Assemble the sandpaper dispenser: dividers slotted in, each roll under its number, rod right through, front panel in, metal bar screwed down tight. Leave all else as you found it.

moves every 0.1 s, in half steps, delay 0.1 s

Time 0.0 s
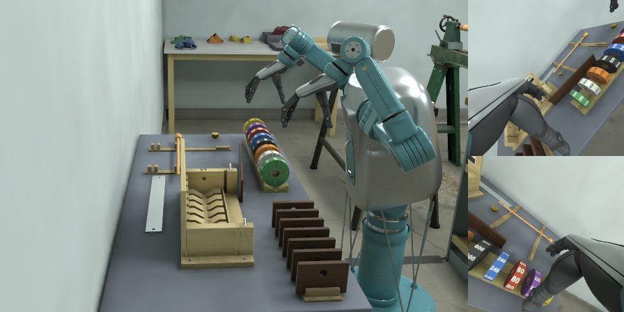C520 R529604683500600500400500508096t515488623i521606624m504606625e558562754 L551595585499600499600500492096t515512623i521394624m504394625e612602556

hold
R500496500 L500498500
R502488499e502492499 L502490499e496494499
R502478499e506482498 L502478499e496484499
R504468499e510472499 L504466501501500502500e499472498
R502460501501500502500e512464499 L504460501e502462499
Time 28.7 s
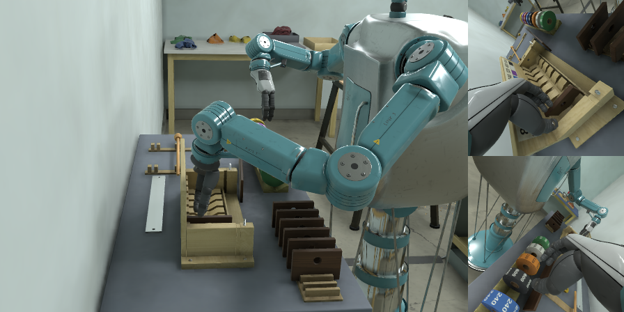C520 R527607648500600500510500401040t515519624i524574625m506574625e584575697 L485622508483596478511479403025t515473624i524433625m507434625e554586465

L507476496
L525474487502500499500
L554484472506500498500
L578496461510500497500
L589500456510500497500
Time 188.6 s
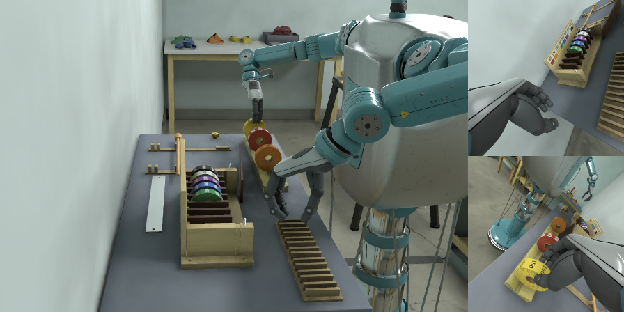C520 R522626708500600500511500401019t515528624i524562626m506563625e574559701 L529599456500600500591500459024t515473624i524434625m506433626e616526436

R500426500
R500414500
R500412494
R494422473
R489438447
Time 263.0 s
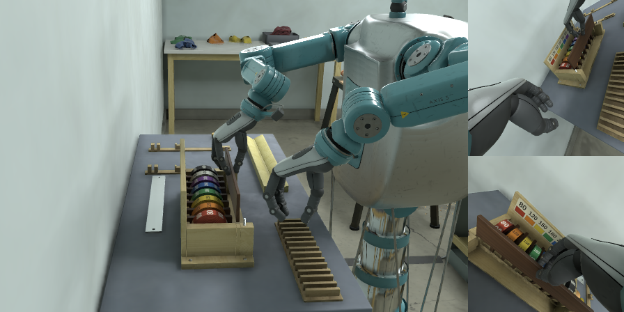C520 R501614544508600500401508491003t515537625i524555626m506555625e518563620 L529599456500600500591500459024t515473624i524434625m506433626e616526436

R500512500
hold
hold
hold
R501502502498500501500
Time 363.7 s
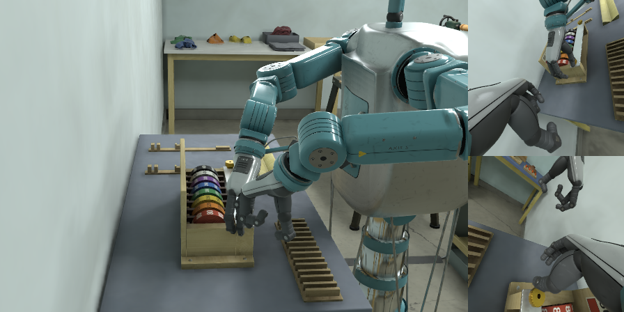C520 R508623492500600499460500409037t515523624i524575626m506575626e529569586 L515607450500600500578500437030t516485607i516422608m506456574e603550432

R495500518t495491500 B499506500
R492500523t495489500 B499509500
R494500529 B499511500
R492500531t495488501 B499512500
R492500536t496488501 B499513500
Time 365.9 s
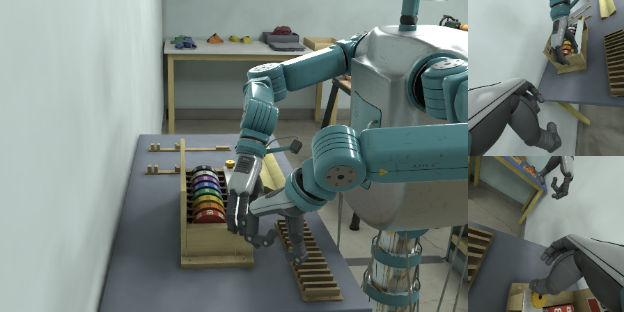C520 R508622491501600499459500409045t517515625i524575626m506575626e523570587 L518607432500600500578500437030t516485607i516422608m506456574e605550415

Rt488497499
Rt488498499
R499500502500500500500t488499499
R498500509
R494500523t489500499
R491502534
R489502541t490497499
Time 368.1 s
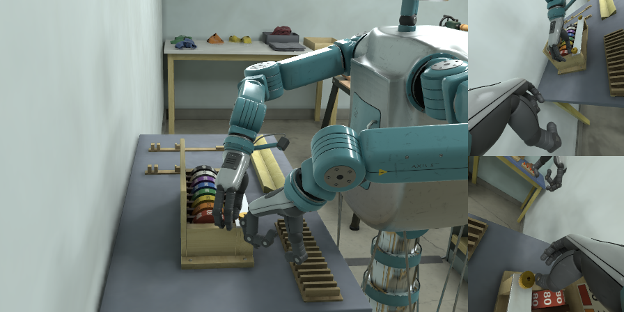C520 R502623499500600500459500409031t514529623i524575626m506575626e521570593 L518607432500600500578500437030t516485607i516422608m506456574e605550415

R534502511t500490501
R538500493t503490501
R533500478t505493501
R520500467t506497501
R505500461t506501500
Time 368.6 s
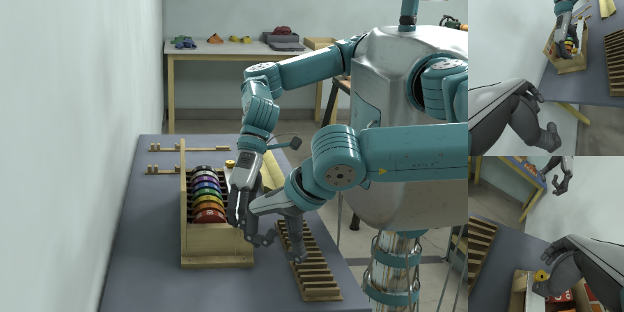C520 R510623497500600500459500409047t514513625i524575626m506575626e521571592 L518607433500600499578500437030t516485607i516422608m506456574e605550415

R488500466t504504500
R474502474t501507500
R464502492t498508500
R462502507t495508499
R465502523t492505499
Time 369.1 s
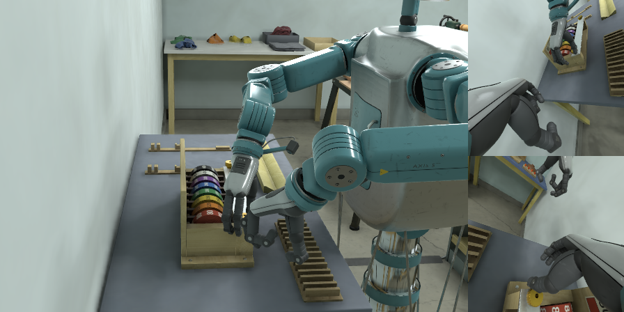C520 R505623492500600500459500409038t522522624i524575626m506575626e523570587 L518607432500600500578500438030t516485607i516422608m506456574e606550415

R476502534t491499500
R495502539t492495500
R512502536t495493501e490496538
R527500521t498494501
R533498507t500495501
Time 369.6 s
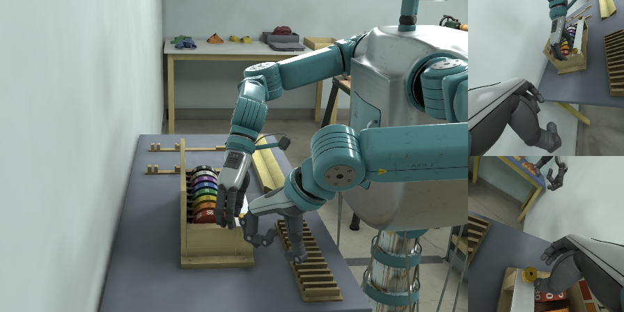C520 R504623500500600500459500409040t511520624i524575626m506575626e521570595 L518606433500600499578500437030t516485607i516422608m506456574e605550415

R533502493t503497500
R527502480t504499500
R516500470t505501500
R504500463t505504500
R497500470t504507500
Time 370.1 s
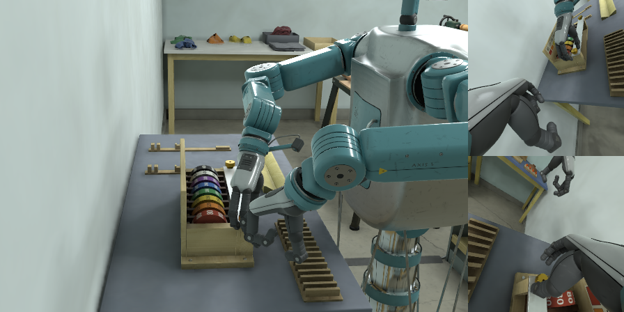C520 R510623495500600500459500409048t515512625i524575626m506575626e522571590 L518607433500600499578500437030t516485607i516422608m506456574e605550415

Rt502509500
Rt500508500
Rt499506499
Rt498504499
hold
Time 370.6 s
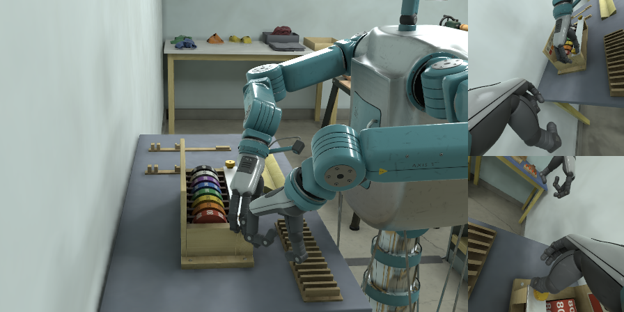C520 R510623494500600500459500409039t518521624i524575626m506575626e522571589 L518607433500600499578500437030t516485607i516422608m506456574e605550415

R493500498t497502500
R481500493t497501500
R470500490t496501500
R463500500t494500500
R465500514t493498500
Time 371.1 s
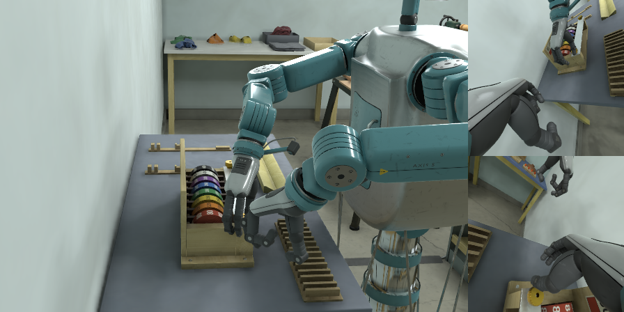C520 R505623492500600500459500409036t517524624i524575626m506575626e523570587 L518607432500600500578500438030t516485607i516422608m506456574e605550415

R475500528t494496500
R490502536t496494500
R507500533t499495500
R520500526t502497500
R529500515e495496518
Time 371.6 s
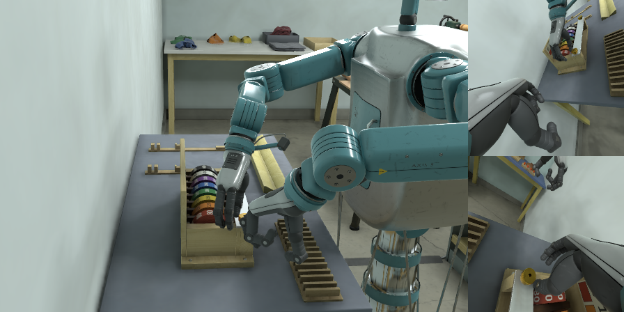C520 R503623500500600500459500409041t512519624i524575626m506575626e521571594 L518607433500600500578500437030t516485607i516422608m506456574e605550415

R534502501t503500501
R531500485t503501501
R526500474t504501501
R511500466t505504500
R494500464
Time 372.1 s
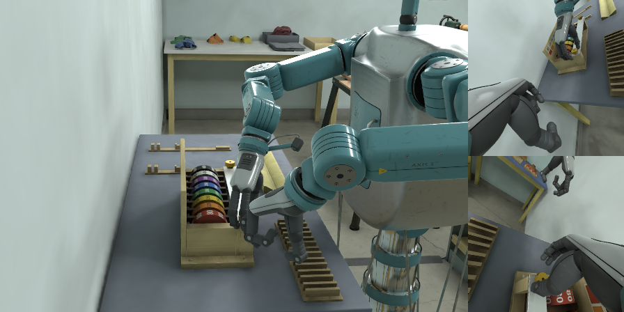C520 R510623496500600500459500409047t516513625i524575626m506575626e522571591 L518607433500600499578500437030t516485607i516422608m506456574e605550415

R479500471t502508499
R468500482t499508499
R462502498t497506499
R463500515t494504499
R473500529t493500500
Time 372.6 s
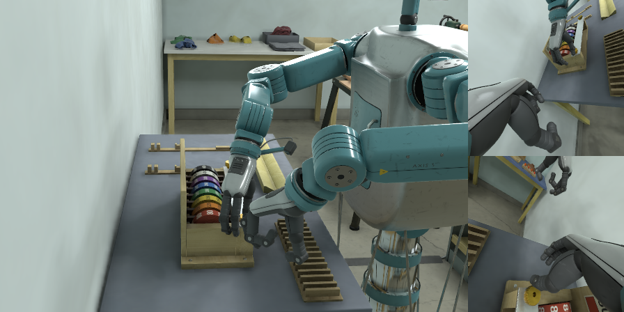C520 R504623493500600500459500409035t520525624i524575626m506575626e523570587 L518607432500600500578500437030t516485607i516422608m506456574e605550415

R485502535t494496500
R504502534t495493501
R518502528t497492501
R530500516t499493501
R534500503t502493501e498498507
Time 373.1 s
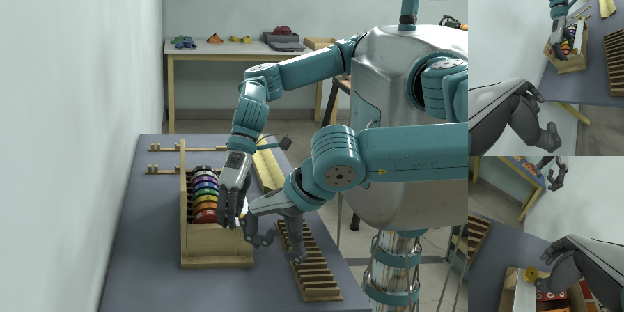C520 R505623500500600500459500409039t511520624i524575626m506575626e521571595 L518607433500600500578500437030t516485607i516422608m506456574e605550415

R532500487
R524500474t505497500
R511500466t505500500
R494498464t505503500
R480498468t506508500
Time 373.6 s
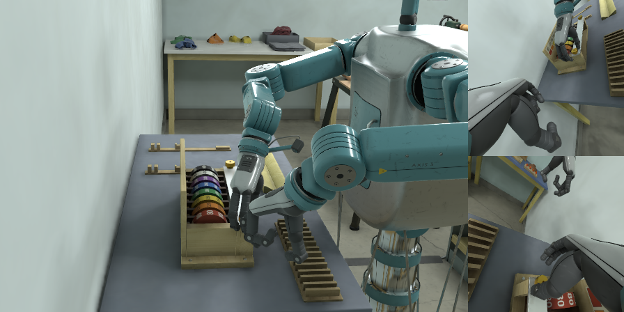C520 R509624495500600500459500409054t513506624i524575626m506575626e522571590 L518606433500600499578500437030t516485607i516422608m506456574e605550415

R471498477t505515500
R464498490t503522500
R461498503t499528499
R463498517t496533499
R472498525t491537498
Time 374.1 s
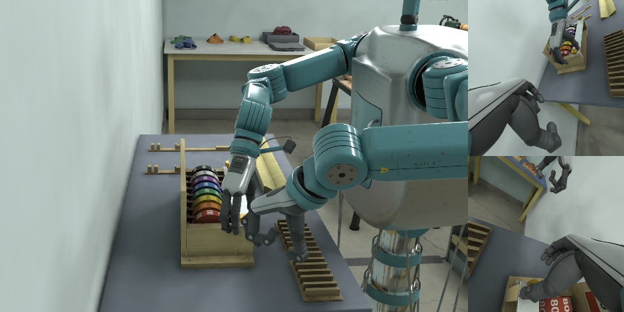C520 R505624495501600500459501409060t529500624i524575626m506575626e522571589 L518606433499600499578500438030t516485607i516422608m506456574e606550415

R484498530t487538496
R496498528t482537495
R505500517t483532494e493494521
R508500506t482527493
R499498502t483522493
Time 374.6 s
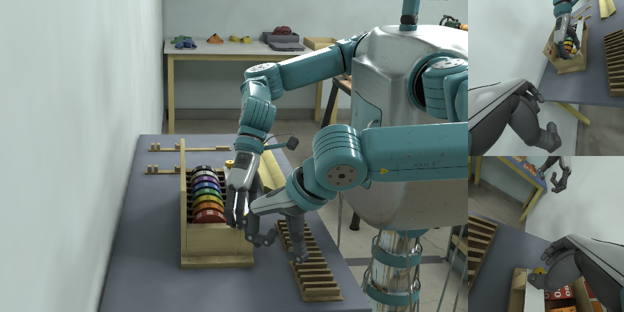C520 R509624500501600500459500409035t523525624i524575626m506575626e521571595 L518606433500600499578500437030t516485607i516422608m506456574e605550415

Rt484518494
Rt485515494
Rt485513495
R481496499t485512495
R487496491t485511496
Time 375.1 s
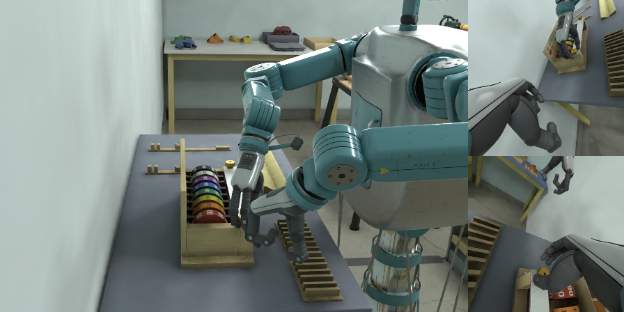C520 R510624500501600500459500409033t517526623i524575626m506575626e521571596 L518606433500600499578500437030t516485607i516422608m506456574e605550415

R494496481t485509496
R494496471t486509496
R486496465t489510496
R474496466t493513497
R460496470t495519497
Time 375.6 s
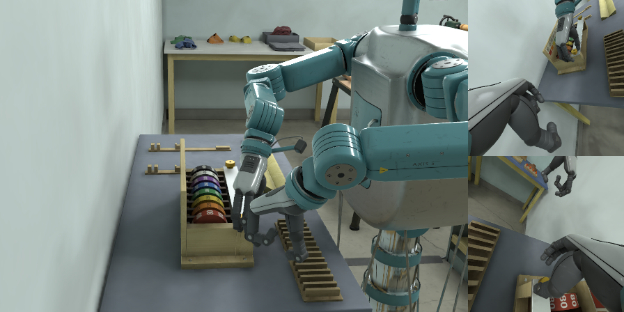C520 R511624495501600501458501409051t508509624i524575626m506575626e523571589 L518606433500600499578500437030t516485607i516422608m506456574e605550415

R451496483t497526496
R447498496t496533496
R449498512t493539495
R455498523t489544493
R467498530t486546492
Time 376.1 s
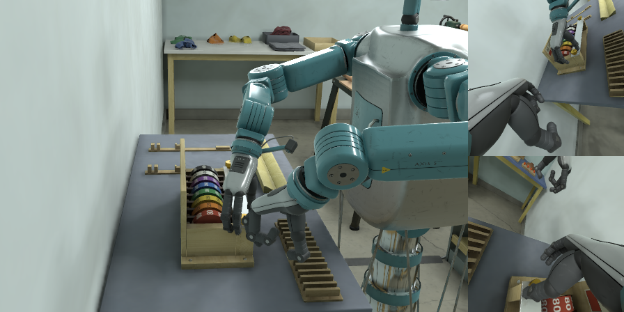C520 R506623496502600500458501409056t525504625i524575626m506575626e522571590 L519606433499600499578500438030t516485607i516422608m506456574e606550415

R478498531t484545491
R490500524t483541489
R499500513t482536489
R495498505t480531488e496492507
R485496500t481526489
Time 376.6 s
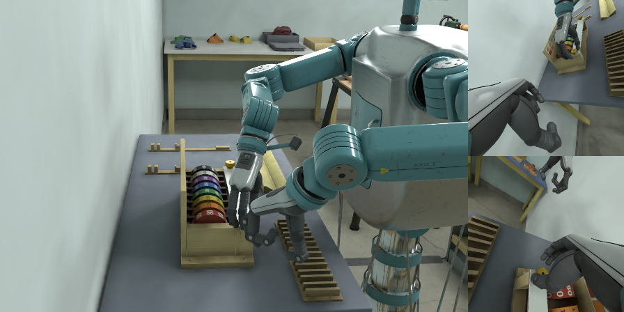C520 R510624501501600500459500409032t519528623i524575626m506575626e521572596 L518606433500600499578500437030t516485607i516422608m506456574e605550415

Rt483522490
Rt484519491
Rt485518492
Rt485516493
Rt485514493
Rt485513494
R473496501t484512494
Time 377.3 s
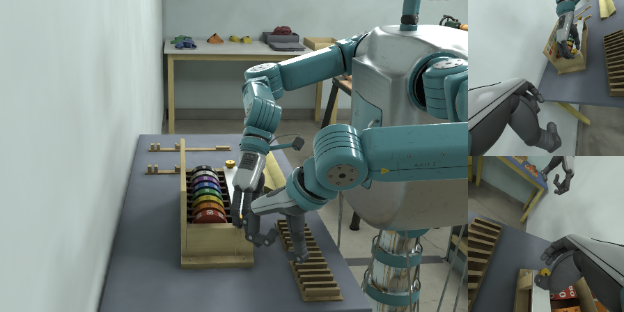C520 R511624500501600500459500409033t514527623i524575626m506575626e521571595 L518606433499600499578500438030t516485607i516422608m506456574e605550415

R474496503501496504500t484511495
R474496503501490502500t485510496
R483496499498480501500t492511496
R498498499500474500500t502503500
R503498503501470502500t505497502
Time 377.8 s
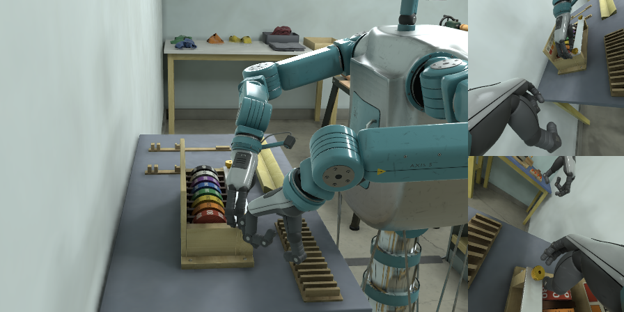C520 R507623501500600500470500405026t499534619i524575626m506575626e520571596 L518607432500600500578500437030t516485607i516422608m506456574e605550415

R502500506500466500500t507494503
R502502506500464500500t509492503
R503502503500466500500t509491503
R503500503500466500500t507491502
R504500505500464500500t507493502
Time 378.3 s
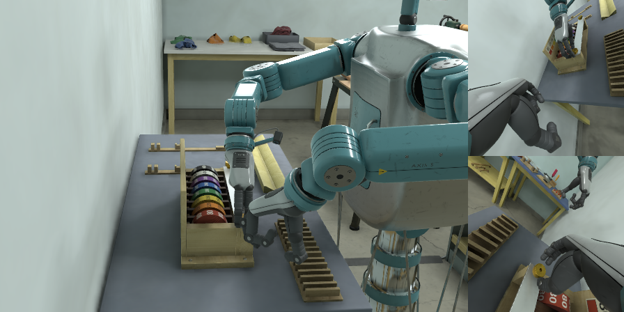C520 R508624502500600500501500400036t510524623i524575626m506575626e521571596 L518607433500600499578500437030t516485607i516422608m506456574e605550415

R502502506500466500500t505495501
R501502504500470500500
R501500502500476500500
R501500502500482500500
R501500502500490500500
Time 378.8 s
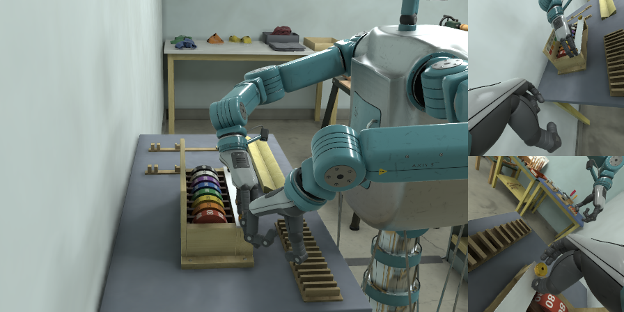C520 R509624503500600500526500403041t515519624i524575626m506575626e522573593 L518607433500600499578500437030t516485607i516422608m506456574e605550415

hold
R500500500
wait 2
Rt500504500i500496500m500496500
Rt500506500i500494500m500494500
hold
Rt500505500i500494500m500494500
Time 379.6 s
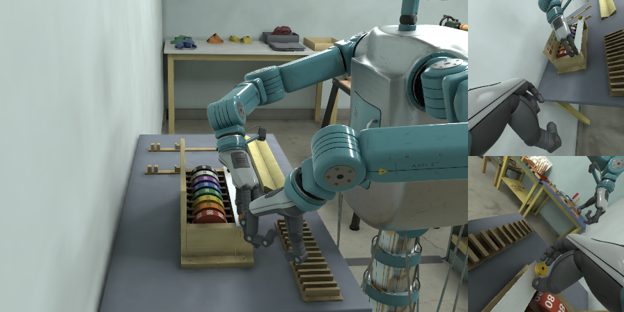C520 R509624503500600500527500404033t515523624i524571626m506570626e522573593 L518607433500600499578500437030t516485607i516422608m506456574e605550415

Rt500504500i500494500m500494500
Rt500504500i500494500m500494500
Rt500504500i500499500m500494500
Rt500505500m500500499
Rt500501500i500497499m500498499
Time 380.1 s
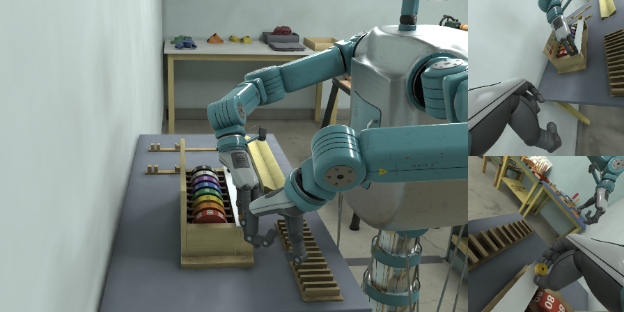C520 R509624503500600500527500404022t515528625i524566626m506565626e522573593 L518607432500600500578500437030t516485607i516422608m506456574e605550415

Rt501513496i499490497m500492496
Rt502524491i498484495m499485494
Rt504531487i497481494m499482492
Rt503527489i497484495m499484493
Rt502521492i497488496m500488495
Rt503524491i497486495m500486494
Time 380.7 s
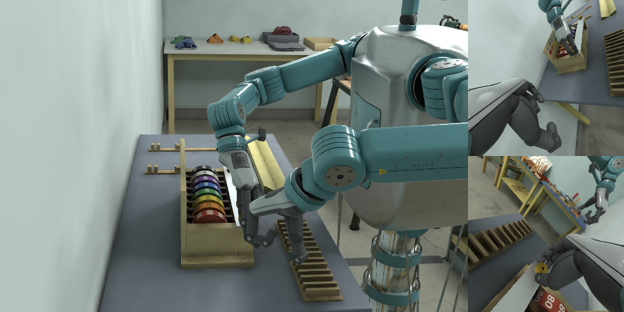C520 R509624503500600500528500404018t515531624i524564625m506563625e522573593 L518607433500600499578500437030t516485607i516422608m506456574e605550415

Rt502521493i498487496m500488495
Rt503524491i498486495m499486494
Rt503528488i497484494m499484493
R499500502502522499500t504530487i497483494e494492514
R499500502502556499500
R501500502500580500500e498516536
R501502502501590502500i496483494e508536521
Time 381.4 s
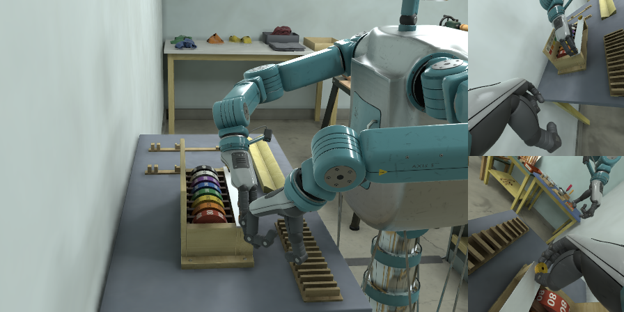C520 R509624503500600501502501400018t515531624i526563625m507563625e521573597 L518607432500600500578500437030t516485607i516422608m506456574e605550415

R501500502500578500500
R500500500498544501500
hold
Rt503525490i497486495m498486494
Rt502521493i497488496m498488495
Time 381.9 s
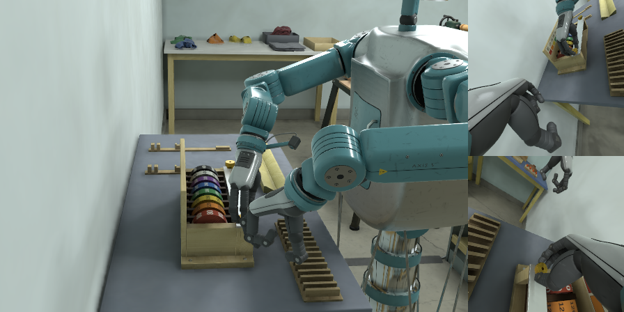C520 R509624503500600500459500409018t516530624i525563625m507563625e522577598 L518607433500600499578500437030t516485607i516422608m506456574e605550415

hold
R498500501500506500500
R499500502502540499500
R499500502502574499500t502525491i497486496m500488495e508508471
R498500501500562500500t502528489i497484495m500486494
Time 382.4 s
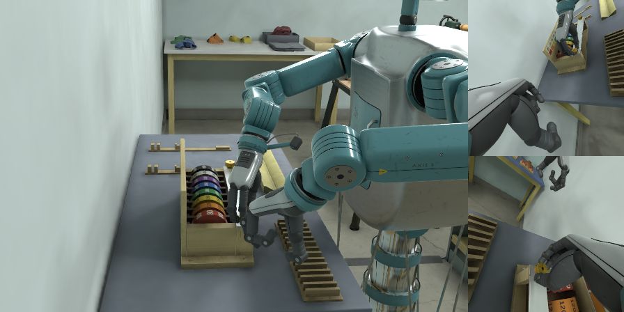C520 R509624503501600500443501418018t516530624i524564625m506562625e523578595 L518607433500600499578500438030t516485607i516422608m506456574e605550415

R498498501499528502500t503531487i497483494m500485493
hold
Rt502528488i497485494m499487494
Rt502531486i497483493m499486493
R498500501500508500500t502531487
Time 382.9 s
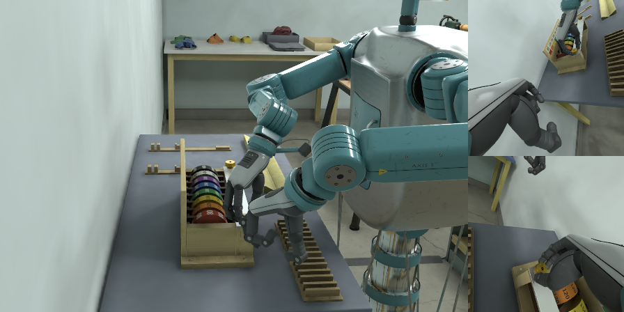C520 R509624503500600500427500431018t516530624i524563625m507562625e524578594 L518607433500600499578500437030t516485607i516422608m506456574e605550415

R498500501500526500500e504496484
R498498501500530500500i497484494
R500498500502518499500
Rt502529489i497486495m498487495
R498500501500500500500t503531487i496484495m498486494
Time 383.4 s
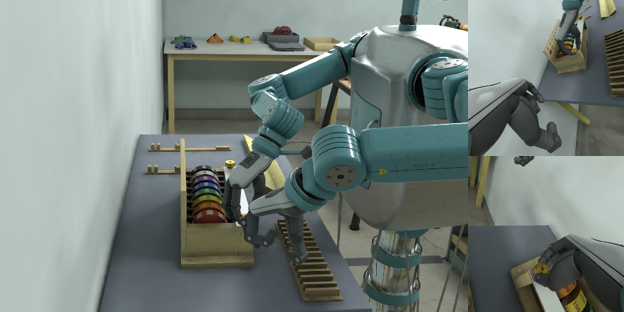C520 R509624503500600500417500444018t515530624i525562625m507562625e525578590 L518607432500600499578500437030t516485607i516422608m506456574e605550415

Rt503528489i496486495m499487495
R498500501500502500500t503531486i496484494m499486493
R498500501500524500500t503531487
R499500502500546500500
R499500502500540500500
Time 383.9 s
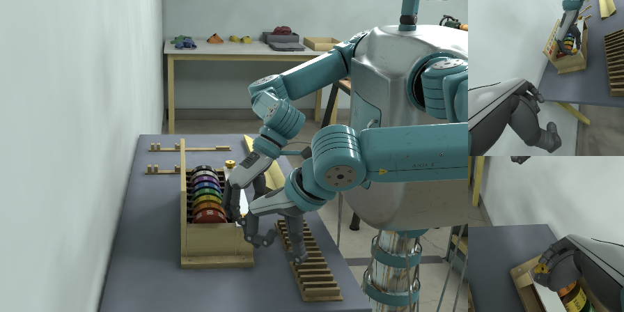C520 R509624503500600499411500454018t516530624i524563625m505562625e526579587 L518607433500600499578500437030t516485607i516422608m506456574e605550415

hold
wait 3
Rt501518494i499491497m501492497
Rt500502500i500499500m500499500
Rt500499500i500501500m500501500
Rt500499500i499502500m499501500
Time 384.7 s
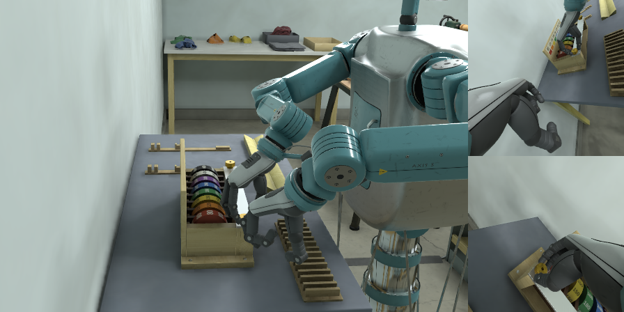C520 R509624503500600499406500466021t516528624i524564626m505563625e527580585 L518607433500600499578500437030t516485607i516422608m506456574e605550415

Rt500499500i499502500m500502500
Rt500498500i500502500m500503500
Rt499493500i500508500m500508500
Rt499492500m501508500
Rt499495500
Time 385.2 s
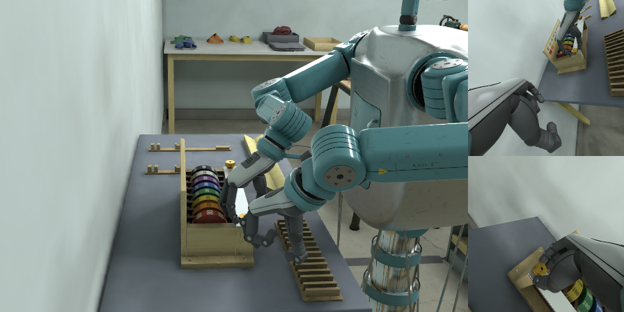C520 R509624503500600500406500466034t516522624i524571626m505570625e527580586 L518607433500600499578500437030t516485607i516422608m506456574e605550415

Rt500499500i500502500m501503500
Rt500501500
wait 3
R499500498500458500500
R500500500500416500500e473484560
R499500502500400500500
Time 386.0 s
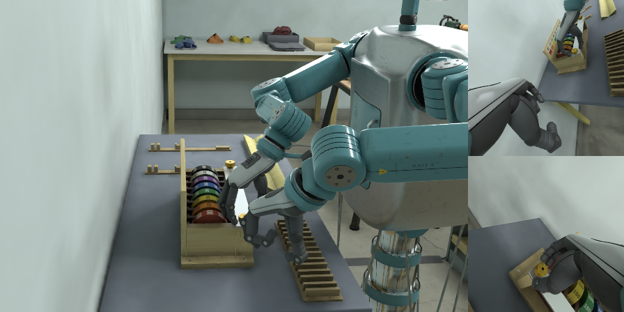C520 R509624503500600500415500448037t515521624i524573626m506573625e524578591 L518607432500600500578500437030t516485607i516422608m506456574e605550415

R499500502500398500500
R500498500500404500500
R500498500499410498500e489472512
R498498501499414498500
R498498501498416499500
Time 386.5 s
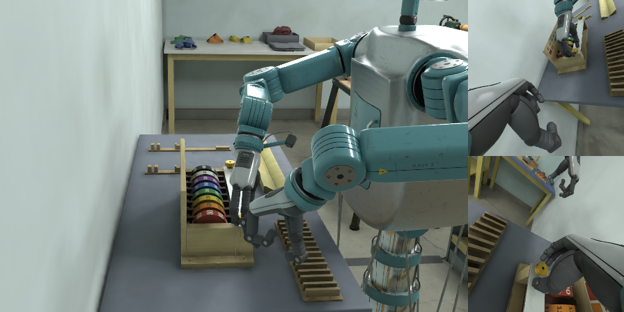C520 R509624503500600501485501401037t515521624i524573626m506573625e521572598 L518607433500600499578500438030t516485607i516422608m506456574e605550415

R499500498498424499500e507496465
R501500498498454501500
hold
hold
R500500500500500500500t500501500i500498500m500499500
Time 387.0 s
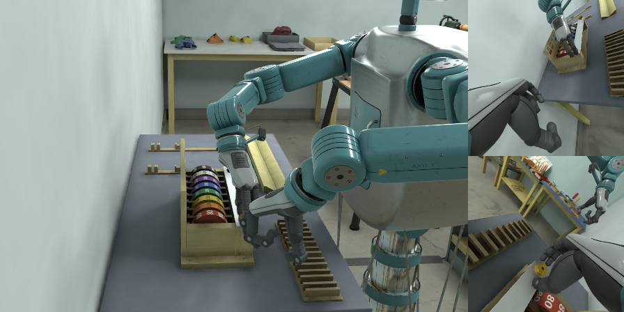C520 R509624503500600500528500404037t515521624i524573626m506573625e522572593 L518607433500600499578500437030t516485607i516422608m506456574e605550415

R500500500t500505500i500494500m500495500
Ri500494500
Rt500505500i500494500m500495500
Rt500504500i500494500m500495500
Rt500504500i500493500m500495500
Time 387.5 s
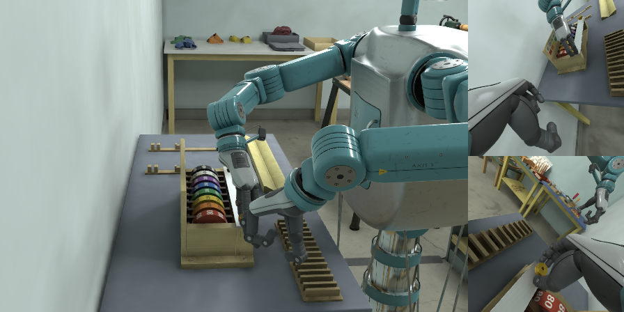C520 R509624503500600500528500404026t516526624i524567626m506567625e522572593 L518607433500600499578500437030t516485607i516422608m506456574e605550415

Rt500504500i500499499m500495500
Rt499505500m501500500
Rt500509498i499492498m500495498
Rt502521493i498485496m500489495
Rt503525490i497482495m499486494
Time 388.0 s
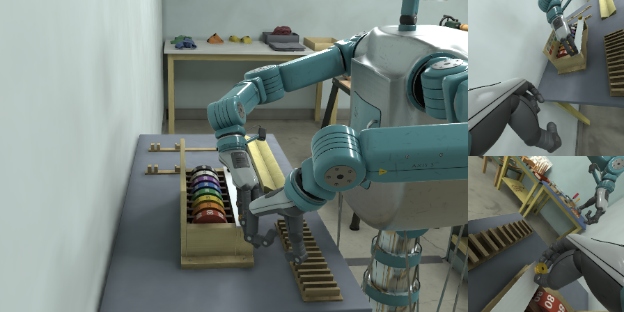C520 R509624503500600500528500404020t515530625i524565626m506565626e522572593 L518607433500600499578500437030t516485607i516422608m506456574e605550415

Rt503527489i497482494m499485493
Rt503524491i497484495m499487495
Rt503526489i497483494m500486494
Rt503523491i497485495m500488495
hold
R500500500500510500500t504528489i497482494m499486494
R498500501502540499500t503524491i497484495m499487495
